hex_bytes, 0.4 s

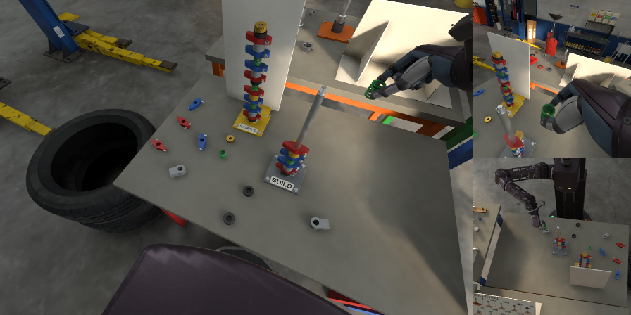R 256 242 297, -45 87 20, 40 -1 92, 10, tips 13 22 104, 13 51 105, 6 38 52, -8 36 47, -18 35 43. Base. Head 24 59. Camera 1335, 0 85 52, 100 0 0

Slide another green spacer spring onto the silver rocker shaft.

B4971692C800800800FFF800800800800800800800800800800800800800800800800800800800800
